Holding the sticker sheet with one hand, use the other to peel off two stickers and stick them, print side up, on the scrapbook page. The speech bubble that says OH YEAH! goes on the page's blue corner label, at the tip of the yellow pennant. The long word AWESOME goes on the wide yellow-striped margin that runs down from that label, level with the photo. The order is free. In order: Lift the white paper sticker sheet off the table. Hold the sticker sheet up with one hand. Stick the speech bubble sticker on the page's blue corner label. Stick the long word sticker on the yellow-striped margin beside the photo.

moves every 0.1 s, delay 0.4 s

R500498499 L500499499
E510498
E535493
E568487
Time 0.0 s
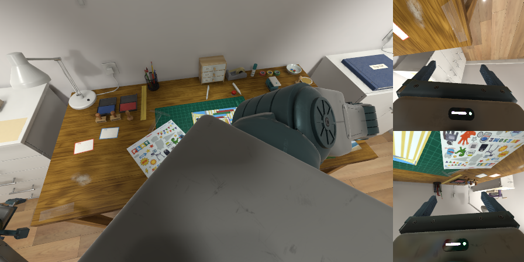C556 R490664361428548550441498419110e610599321 L337667267457585529476520405110e432648202 E444556

E595482
E603481
E589484
R500499498 E558489
hold
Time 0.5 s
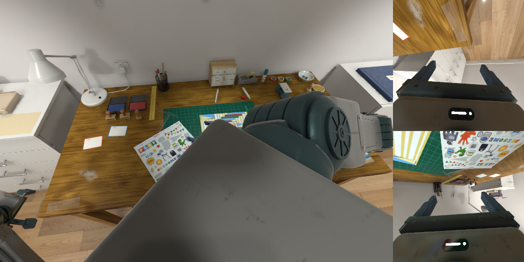C555 R504664361434548558433498426110e619599308 L342667284460585534466520408110e429648209 E450555

hold
hold
hold
hold
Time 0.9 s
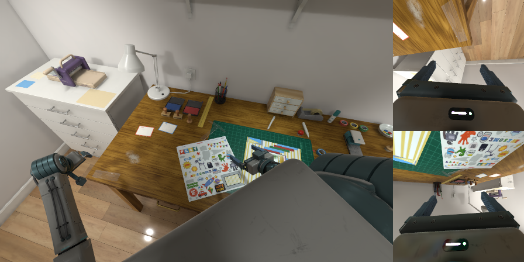C551 R552666349460548578410498456110e639600257 L373668337476585546434520428110e427649236 E472551

hold
R498499502500506504460
R496500506499512509460
R494501509499518513460
R492501511498520515500
R491501511497520515500
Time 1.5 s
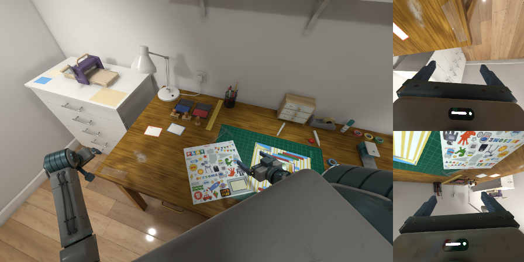C551 R557666346464548579409498460110e640601251 L377669342477585547431520430110e427649238 E474550

R490502513496520515460
R490503514496519515460
R489504515495519516460 L500499499
R488504516494519516461
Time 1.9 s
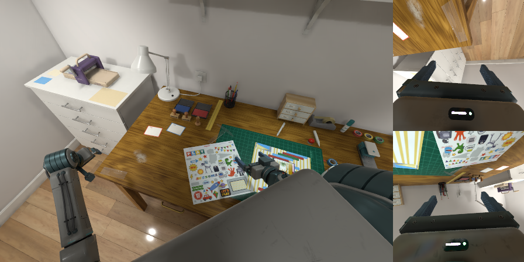C551 R555666349471546584404487474100e633611244 L377669342477585547431520430110e427650238 E474550

R486504517493518516500
R485505518492518516500
R483506519491517516500
R482508520489516516500
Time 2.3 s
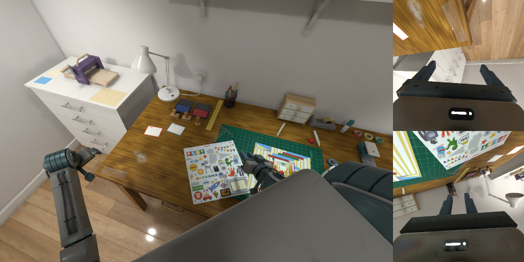C551 R553668353481546587405471495019e622624239 L377669342477585547431520430110e427649238 E474550

R480508521488515516500
R478509523486515516500
R477509524485514515500
R475510525484513515500
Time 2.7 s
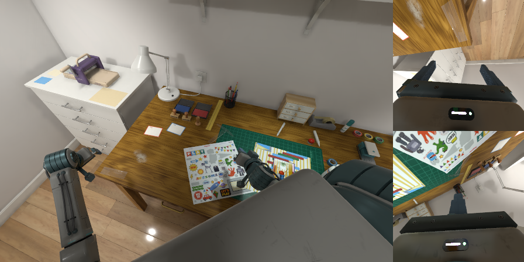C551 R548670359490550586412455516000e609635241 L377669342477585547431520430110e427650238 E474550

R474510525483511514500
R473510525481510513500
R473510525480509512500
R473510525479508512500
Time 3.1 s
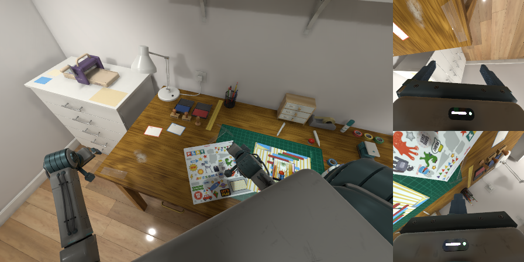C551 R542673367495560579425445537000e597644249 L377669342477585547431520430110e427650238 E474550

R473510525478508511500
R473510524478507510500
R473509522477506509500
R475508520477505509500
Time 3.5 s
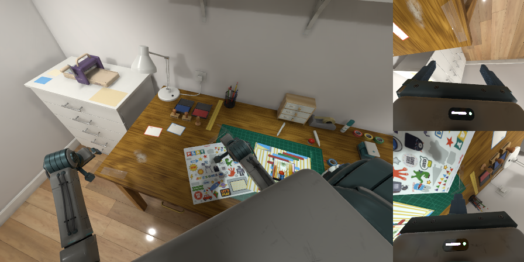C551 R534677375494574567439444556000e585649262 L377669342477585547431520430110e427650238 E474550

R477507518478504508500
R484504513483503506500
hold
R496499502
